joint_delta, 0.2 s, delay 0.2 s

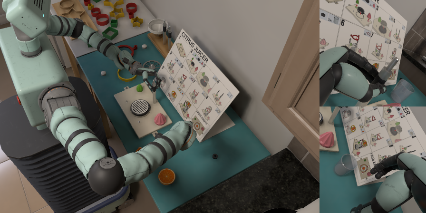R joints -12 106 -2 113 132 -40 -26, 393 -398 992, 0 1 -100, 76 65 0, 65, tips 12 0 104, 17 78 106, 4 78 105. L joints 44 35 -66 98 -6 -4 141, 437 -79 926, -20 -95 -22, -98 21 0, 10, tips 14 -27 104, 17 -49 104, 4 -49 104. Torso joints 282. Base. Camera 33 -878 1999, 28 52 -81, 88 -48 -1

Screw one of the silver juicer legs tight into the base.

R491504508502502504499499t500500500m500501501 L618511412379443761497490t502472487i500518491m500509496 B500500500
